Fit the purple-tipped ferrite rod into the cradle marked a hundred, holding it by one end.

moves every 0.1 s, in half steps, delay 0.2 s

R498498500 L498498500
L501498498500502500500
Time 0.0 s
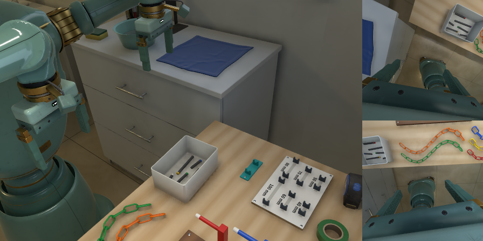C537 R434600369500600499451500413110e380553321 L479596454500600500452500413110e470562523

L508496490500508498500
R500500500 L521492475501520498500
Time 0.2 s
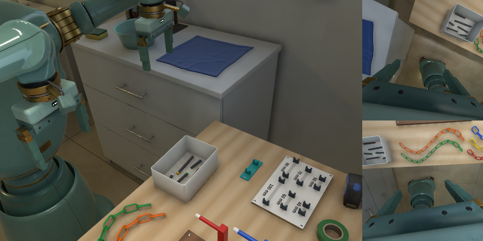C537 R434599369500600499451500413110e380553321 L479596454500600500451500413110e470562523

L533486455503534495500
L543484437503546493500e523488431
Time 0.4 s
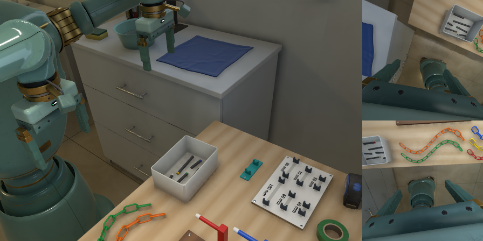C537 R434599369500600499451500413110e380553321 L480596453501600500448500415110e470561522

L549482421504556493500e523488414
L550482408507564494500e521488396
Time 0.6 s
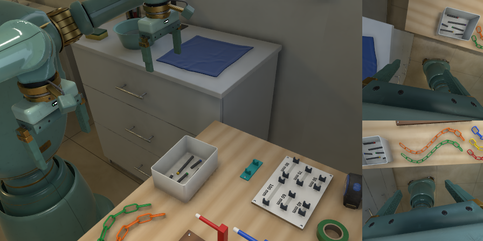C537 R434600369500600499451500413110e380553321 L484594447502600501436502423110e472561517

L545488397507572494500e516494385
L535494389509578496500e507500381
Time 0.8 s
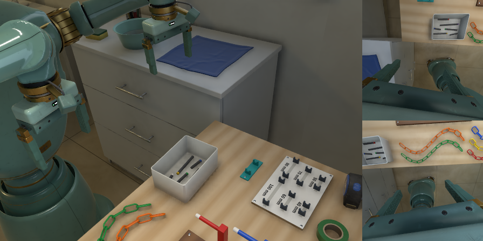C537 R434599369500600499451500413110e380553321 L491592436505600503417506445110e476558502

L527502387512580497500e499508373
L515506388512578499500e487510376
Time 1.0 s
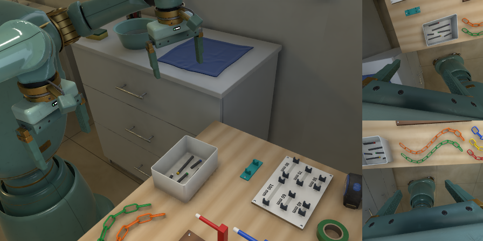C537 R434600369500600499451500413110e380553321 L495591427507600504407508463110e477558495

L502514397511574502500e480514381
L493518409511570502500e475518395
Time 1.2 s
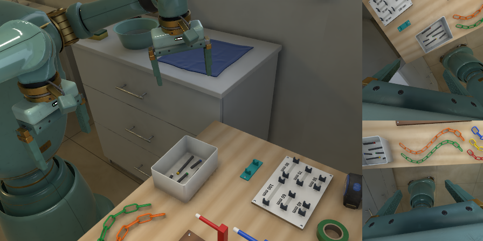C537 R434600369500600499451500413110e380553321 L498592415508599507401508492110e477558481

L488522423511562504500e471518410
L483520438511550504500
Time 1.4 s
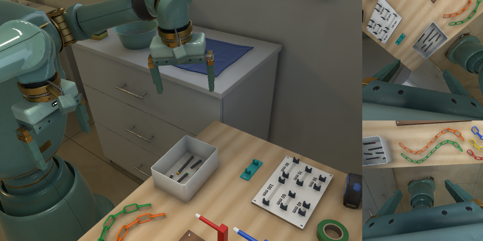C537 R434600369500600499451500413110e380553321 L498594405508599510402506520110e474560468

L484516457509538502500
L487510472504526501500
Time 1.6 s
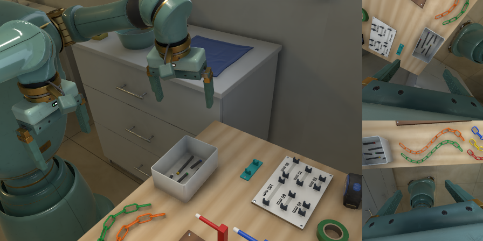C537 R434600369500600499451500413110e380553321 L496596397509599513409503540110e471561458

L493504487502514501500
L497502497
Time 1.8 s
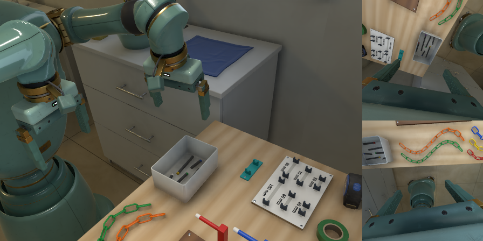C537 R434600369500600499451500413110e380553321 L495598393509599515414500552110e468563451

hold
hold
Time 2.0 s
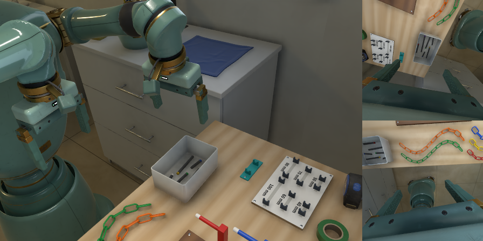C537 R434600369500600499451500413110e380553321 L494598392509598515416499555110e467564449

hold
hold
hold
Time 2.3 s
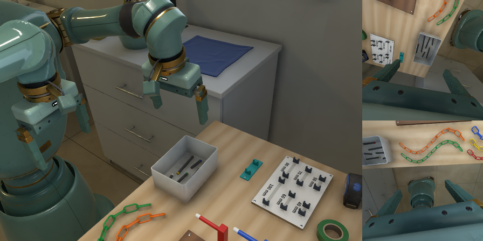C537 R434600369500600500451500413110e380553321 L494598391509598515416499555110e467564449

hold
L499496502
hold
L498498500
hold
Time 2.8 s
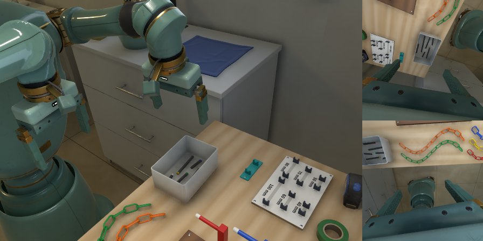C537 R434600369500600500451500413110e380553321 L494598392509598515416499555110e467564449

hold
R500506500 L500508500e503502503
R500520500e503514497 L500522500e510506506
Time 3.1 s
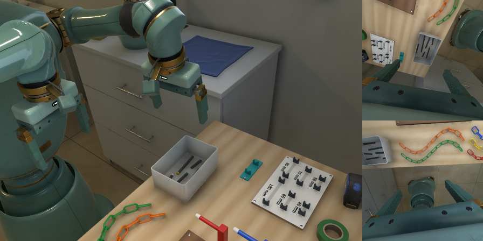C537 R434600369500600500451500413110e380553321 L494598392509598515416500555110e467564449

R502534500e506526492 L502536500e516516508
R502544500500500502500e510538489 L502544500e521528509
